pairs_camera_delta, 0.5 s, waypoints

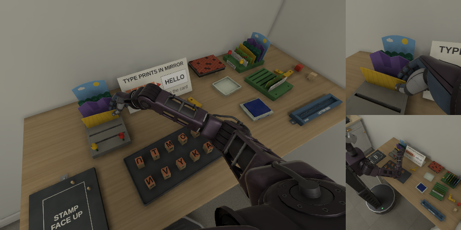R -223 -16 627, -61 65 45, -41 -75 52, 13, tips 13 27 105, 20 52 106, 5 52 106, -9 34 55, -18 33 50. Base. Camera 552, 0 -61 -79

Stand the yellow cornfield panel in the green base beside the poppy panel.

position x=+0 y=+0 z=+0 grip=-13 thumb thumb_x=+0 thumb_y=+9 thumb_z=+0 index index_x=+0 index_y=-11 index_z=+0 middle middle_x=+0 middle_y=-10 middle_z=+0 ring ring_x=+0 ring_y=+0 ring_z=+0 little little_x=+1 little_y=+0 little_z=-1
